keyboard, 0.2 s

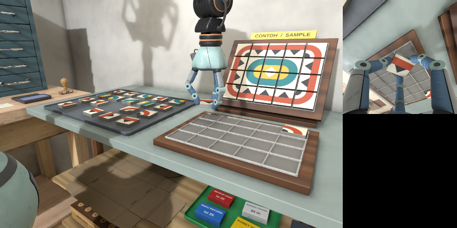R 102 157 587, 0 100 1, 99 0 -14, 48, tips 0 -28 145, 30 17 146, -30 17 146. Base. Camera 229, 0 31 95, 100 1 0

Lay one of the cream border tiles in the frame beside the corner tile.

> d41 f2 s22 e8 x15
